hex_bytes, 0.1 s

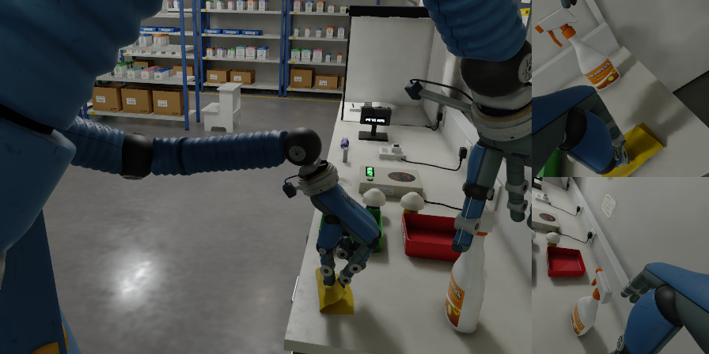R 394 348 673, 0 100 0, 84 0 55, 154, tips 26 -17 196, 37 167 199, 7 168 200, -22 168 194. L 174 585 858, -15 99 3, -97 -15 19, 0, tips 26 -59 199, 31 -83 200, 11 -72 101, -19 -69 90. Camera 626, 1 37 93, 100 -2 0

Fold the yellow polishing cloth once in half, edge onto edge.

7FF8008008008008000008008008008008008008008008008008008008007E48007E47F6802FFF800800800800800800800800800800800800
